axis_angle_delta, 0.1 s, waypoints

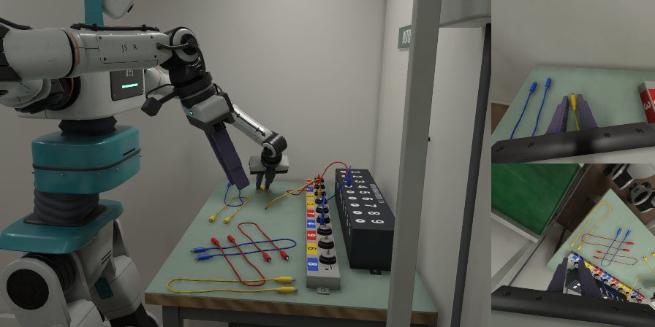R 438 -236 1031, 37 20 -91, -48 88 0, 26. L 420 556 797, -20 68 -70, 96 28 0, 22. Base. Camera 551 -1053 1251, -12 97 -22, 99 12 1

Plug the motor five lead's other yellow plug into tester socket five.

right position: 0.0 0.0 0.0
left position: 0.0 0.0 0.0; rotation: -0.03 -0.20 -0.98 0.8; gripper: 0.0
base: 0.0 0.0 0.0
